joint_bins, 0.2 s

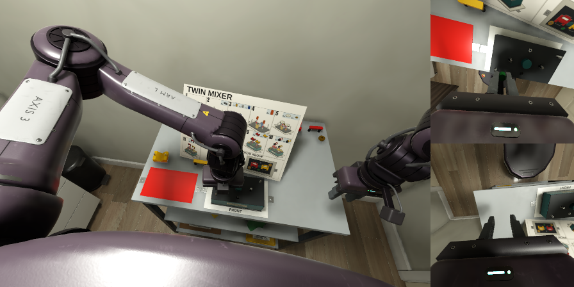R joints 125 75 -131 132 -79 1 -37, 344 -301 193, 0 0 -100, -1 100 0, 34. L joints 95 15 -114 114 -67 -4 15, 341 23 112, 0 0 -100, 14 -99 0, 14. Torso joints 838. Base. Head 9 56. Camera 126 9 688, 56 9 -83, 16 -99 0

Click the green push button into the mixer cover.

128 127 128 128 128 128 129 80 124 104 132 111 126 132 119 0 127 128 128 128 128 128
